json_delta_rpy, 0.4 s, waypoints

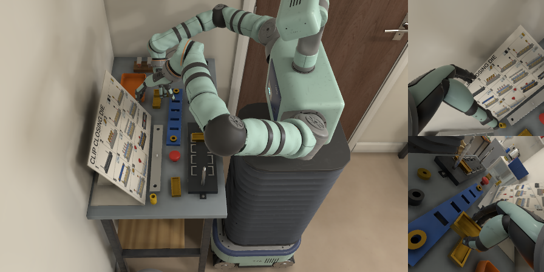R 468 -291 67, 0 -1 -100, -5 100 -1, 28, tips 13 18 104, 21 58 105, 6 59 105. L 465 52 391, 0 0 -100, -100 0 0, 81, tips 13 10 103, 18 -89 104, 3 -90 105. Base. Camera 392 822 1195, -6 -61 -79, -100 4 5

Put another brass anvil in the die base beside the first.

{"right": {"position": {"x": -74.1, "y": 145.7, "z": 13.7}, "rotation": {"roll": 0.3, "pitch": 0.3, "yaw": -1.0}, "grip": 0.16, "thumb": {"thumb_x": 3.4, "thumb_y": 29.1, "thumb_z": -10.1}, "index": {"index_x": -2.0, "index_y": -14.7, "index_z": -4.2}, "middle": {"middle_x": -0.4, "middle_y": -14.0, "middle_z": -5.3}}, "left": {"position": {"x": 0.2, "y": 0.1, "z": 0.2}, "rotation": {"roll": 0.0, "pitch": -0.1, "yaw": 0.0}}, "base": {"forward": 0.2, "left": -0.1, "turn_left": 0.0}}
